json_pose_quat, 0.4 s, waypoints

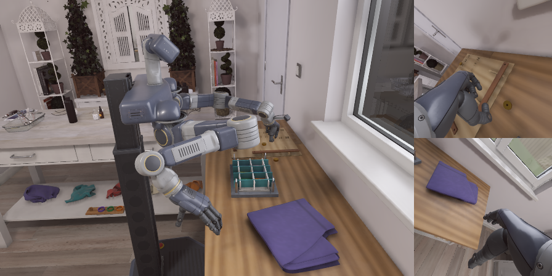R 140 -527 202, 0 0 -100, 96 -27 0, 96, tips 15 -12 123, 21 106 124, 4 106 125, -13 107 122, -28 104 102. L 621 168 117, 0 0 -100, -61 -80 0, 20, tips 16 -22 107, 17 -71 108, 6 -43 74, -10 -40 66, -21 -39 60. Base. Camera 113 -1178 755, 10 91 -40, 99 -13 -5
{"right": {"position": [0.140, -0.527, 0.202], "rotation": [0.000, -0.796, -0.606, -0.001], "gripper": 0.096, "thumb": [0.015, -0.012, 0.123], "index": [0.021, 0.106, 0.124], "middle": [0.004, 0.106, 0.125], "ring": [-0.013, 0.107, 0.122], "little": [-0.028, 0.104, 0.102]}, "left": {"position": [0.621, 0.168, 0.117], "rotation": [0.001, 0.947, -0.320, 0.000], "gripper": 0.020, "thumb": [0.016, -0.022, 0.107], "index": [0.017, -0.071, 0.108], "middle": [0.006, -0.043, 0.074], "ring": [-0.010, -0.040, 0.066], "little": [-0.021, -0.039, 0.060]}, "base": [0.000, 0.000, 0.000]}

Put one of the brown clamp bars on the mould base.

{"left": {"position": [0.641, 0.205, 0.092], "rotation": [-0.001, 0.991, -0.131, 0.000], "gripper": 0.021, "index": [0.016, -0.071, 0.108]}}
